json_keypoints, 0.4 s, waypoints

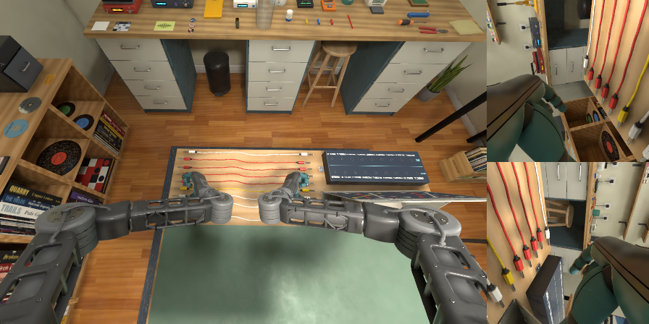R 446 -239 127, -2 -84 -55, 100 -3 1, 59, tips 15 -4 124, 16 97 125, 6 44 74, -10 40 66. L 449 224 124, -1 84 -54, -100 0 1, 59, tips 15 4 124, 16 -97 125, 6 -44 74, -10 -40 66. Base. Head 0 65. Camera 221 0 840, 42 0 -91, 0 -100 0
{"right": {"points": [447.9, -138.4, 193.0, 406.2, -237.7, 126.9, 485.4, -239.8, 127.5], "thumb": [15.2, -4.1, 124.3], "index": [15.6, 96.6, 125.1], "middle": [5.9, 43.6, 74.2], "ring": [-10.1, 40.1, 66.2]}, "left": {"points": [450.2, 123.0, 189.2, 409.7, 223.6, 124.2, 488.9, 223.9, 123.7], "thumb": [15.2, 4.1, 124.3], "index": [15.6, -96.6, 125.1], "middle": [6.4, -43.6, 74.1], "ring": [-9.7, -39.9, 65.9]}, "base": [0.0, 0.0, 0.000], "head": [-0.001, 1.136]}

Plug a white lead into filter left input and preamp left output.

{"right": {"points": [363.5, -141.6, 152.8, 335.4, -236.7, 80.3, 387.9, -238.0, 80.6], "thumb": [15.2, 14.5, 124.5], "index": [15.5, 77.3, 125.4], "middle": [5.9, 43.6, 74.1], "ring": [-10.2, 40.0, 66.5]}, "left": {"points": [365.5, 129.4, 148.7, 338.6, 225.6, 77.2, 391.1, 225.8, 76.9], "thumb": [15.2, -14.4, 124.4], "index": [15.6, -77.3, 125.4], "middle": [6.1, -43.6, 73.9], "ring": [-9.7, -39.9, 65.8]}, "base": [0.0, -0.3, 0.000], "head": [0.001, 1.135]}
